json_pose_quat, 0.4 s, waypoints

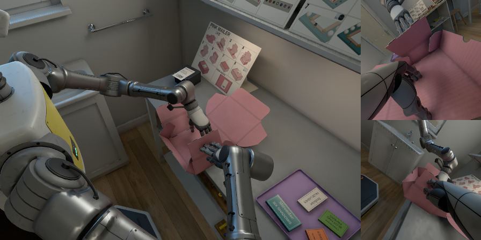R 531 -199 889, 0 9 -100, 2 100 9, 39, tips 30 105 101, 29 155 104, 5 164 112, -19 156 105. L 596 34 817, 1 -1 -100, -12 99 -1, 89, tips 10 2 134, 25 -104 136, 7 -103 134, -11 -105 131. Base. Camera 212 -545 1637, 32 63 -71, 86 -51 -7
{"right": {"position": [0.531, -0.199, 0.889], "rotation": [0.001, 0.008, 0.999, 0.046], "gripper": 0.039, "thumb": [0.030, 0.105, 0.101], "index": [0.029, 0.155, 0.104], "middle": [0.005, 0.164, 0.112], "ring": [-0.019, 0.156, 0.105]}, "left": {"position": [0.596, 0.034, 0.817], "rotation": [0.006, -0.062, 0.998, -0.003], "gripper": 0.089, "thumb": [0.010, 0.002, 0.134], "index": [0.025, -0.104, 0.136], "middle": [0.007, -0.103, 0.134], "ring": [-0.011, -0.105, 0.131]}, "base": [0.000, 0.000, 0.000]}

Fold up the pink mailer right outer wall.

{"right": {"position": [0.540, -0.204, 0.966], "rotation": [0.001, 0.008, 0.999, 0.047], "gripper": 0.040, "thumb": [0.031, 0.105, 0.101], "middle": [0.005, 0.169, 0.103]}, "left": {"position": [0.595, 0.036, 0.809], "rotation": [0.001, -0.062, 0.998, 0.004], "gripper": 0.090, "index": [0.025, -0.103, 0.136], "middle": [0.007, -0.104, 0.136]}}
